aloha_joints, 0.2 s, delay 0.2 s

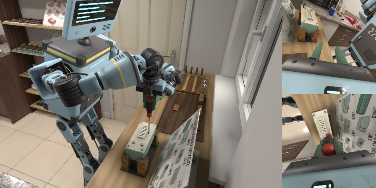R joints 124 39 -89 79 102 -105 -46, 533 -261 313, 0 1 -100, 100 -2 0, 29. L joints 84 26 -67 73 -45 81 -65, 477 24 183, -46 -81 -36, -88 40 24, 42. Torso joints 483. Base. Camera 714 -910 760, -28 82 -50, 94 33 2
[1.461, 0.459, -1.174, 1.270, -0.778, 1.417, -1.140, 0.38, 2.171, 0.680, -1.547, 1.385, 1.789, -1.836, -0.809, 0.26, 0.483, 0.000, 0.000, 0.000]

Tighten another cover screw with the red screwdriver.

[1.459, 0.458, -1.174, 1.267, -0.777, 1.419, -1.143, 0.38, 2.149, 0.787, -1.517, 1.361, 1.730, -1.877, -1.718, 0.00, 0.484, 0.000, 0.000, 0.000]
